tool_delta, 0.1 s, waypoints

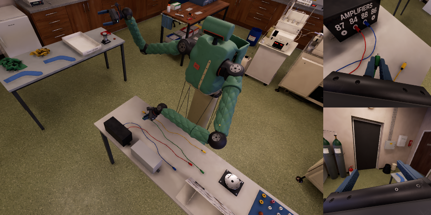R -420 604 1417, -88 7 -46, -46 -33 82, 110. L -54 1224 937, -68 73 6, 9 0 100, 14. Base. Camera 1326, 6 75 66, 100 -8 0

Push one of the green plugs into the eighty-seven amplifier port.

R499501500500500500500 L513483505512500487486 B500500500
